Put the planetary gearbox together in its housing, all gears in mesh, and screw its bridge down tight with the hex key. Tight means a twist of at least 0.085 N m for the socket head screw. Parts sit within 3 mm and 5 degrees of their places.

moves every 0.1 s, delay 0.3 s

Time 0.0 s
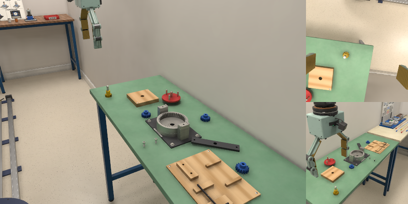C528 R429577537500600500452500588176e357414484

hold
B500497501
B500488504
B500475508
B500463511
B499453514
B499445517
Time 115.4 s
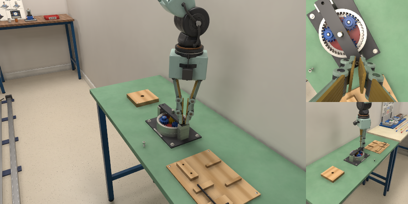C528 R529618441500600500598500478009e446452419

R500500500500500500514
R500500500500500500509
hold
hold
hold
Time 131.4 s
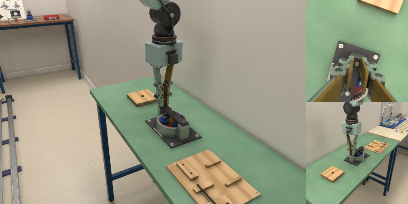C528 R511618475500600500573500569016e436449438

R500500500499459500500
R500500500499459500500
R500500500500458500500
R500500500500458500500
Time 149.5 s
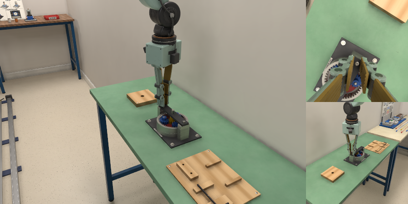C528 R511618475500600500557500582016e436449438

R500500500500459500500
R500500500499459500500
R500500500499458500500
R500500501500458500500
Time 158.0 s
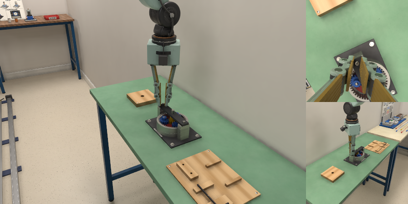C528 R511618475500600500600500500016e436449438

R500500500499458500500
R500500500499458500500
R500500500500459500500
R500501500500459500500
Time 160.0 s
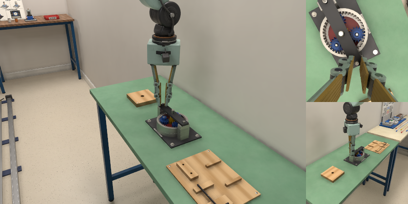C528 R511618475500600500400500502016e436449439

R500500500500458500500
R500500500500458500500
R500500500500458500500
R500500500500459500500
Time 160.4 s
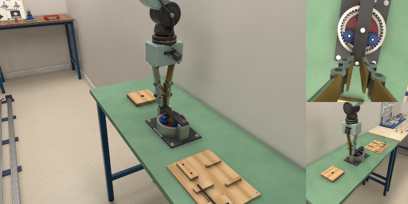C528 R511618475500600500418500443016e436449439

R500500500500459500500
R500500500500458500500
R500500500500458500500
R500500500500468500492
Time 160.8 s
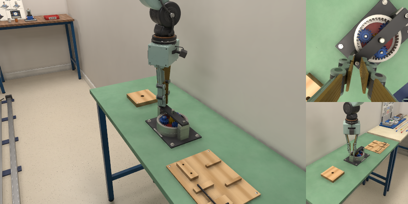C528 R511618475500600500467500406016e436449439

R500500500500484500500
hold
hold
hold
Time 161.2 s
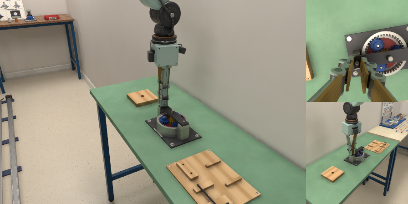C528 R511618475500600500523500403016e436449439

hold
R500500500500510500500
R500500500500526500500
R499500500500538500500
R499500500500542500500
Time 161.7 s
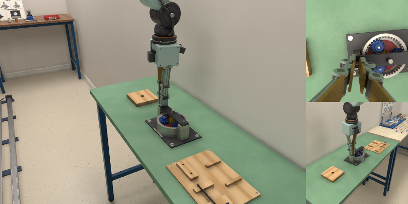C528 R511618475500600500527500404009e436449439

R499500500500542500500
R500500500500542500500
R500500500500542500500
R500500500501542500500
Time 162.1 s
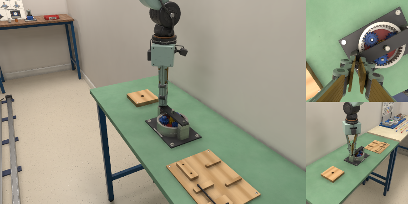C528 R511618475500600500479500402009e436449439

R499500500501541500500
R499500500500541500500
R500500500500542500500
R500500500500542500500
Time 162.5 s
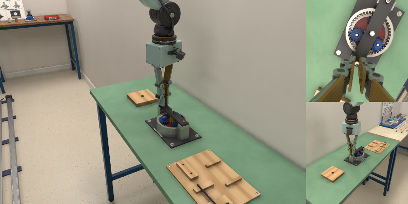C528 R511618475500600500426500433009e436449439

R500500500500542501500
R500500500500542501500
R499500500501541500500
R499500500500541500500
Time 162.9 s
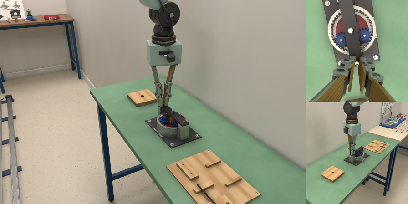C528 R511618475501600500401501489009e436449439

R499500500500541500500
R500500500500542500500
R500500500501542500500
R500500500500542501500
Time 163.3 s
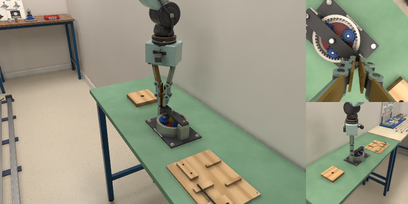C528 R511618475500600500413500549009e436449439

R500500500500542500500
R499500501500541500500
R499500500501541500500
R500500500501542500500
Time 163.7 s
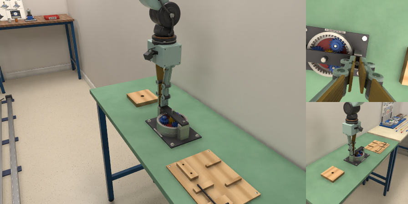C528 R511618475500600500459500591009e436449439

R500500500500542500500
R500500500500542500500
R500500500500541500500
R500500500500541500500
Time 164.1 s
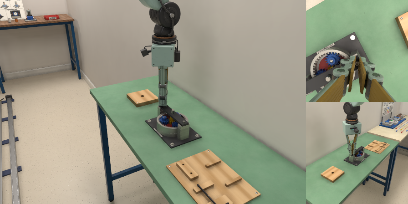C528 R511618475500600500519500598009e436449438

R500500500500542500500
R500500500501542500500
R500500500501541500500
R500500500500541500500
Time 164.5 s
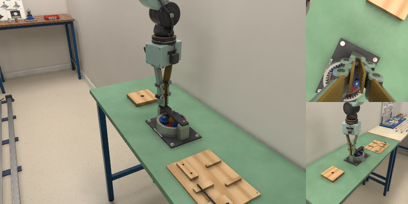C528 R511618475500600500573500569009e436449439

R500500500500542500500
R500500500500542500500
R499500500501542500500
R499500500500541500500
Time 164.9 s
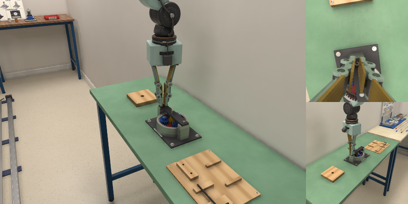C528 R511618475500600500599500513008e436449439

R499500500500541500500
R499500500500541500500
R499500500501530500500
hold
